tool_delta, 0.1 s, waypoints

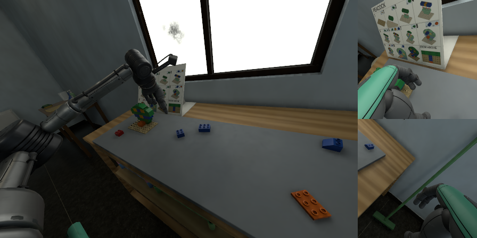R 483 123 -135, 0 100 0, 47 0 88, 54, tips 15 12 124, 24 81 126, 7 81 125, -10 40 66, -21 39 59. L -113 203 473, 11 99 4, 29 0 -96, 54, tips 15 -12 124, 24 -81 126, 6 -81 125, -10 -40 66, -21 -40 59. Base. Head 35 12. Camera 344, -11 50 86, 97 22 0

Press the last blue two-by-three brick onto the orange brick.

R500501500500500500501t500500500i500500499m500500500r500500499l500500499 L553539525497501527501t500500500i500501500m500500500r500500500l500501501 B500499500 E498501
